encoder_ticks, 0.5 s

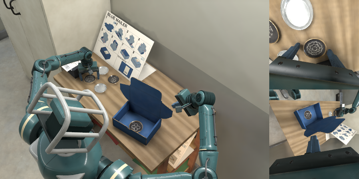R joints 100 53 -76 87 123 -85 47, 498 -187 294, 7 62 -78, 8 78 62, 0. L joints 98 49 -122 59 109 -70 50, 553 443 13, 0 0 -100, -70 71 0, 94. Torso joints 302. Base. Camera -239 -522 1340, 51 39 -76, 61 -79 0
3190,2647,1188,3040,3447,1082,2579,0,3159,2604,659,2719,3286,1248,2620,94,302,0,0,2048

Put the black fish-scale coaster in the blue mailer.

3190,2647,1188,3040,3447,1082,2579,0,3160,2606,658,2726,3281,1253,2630,60,302,0,0,2048
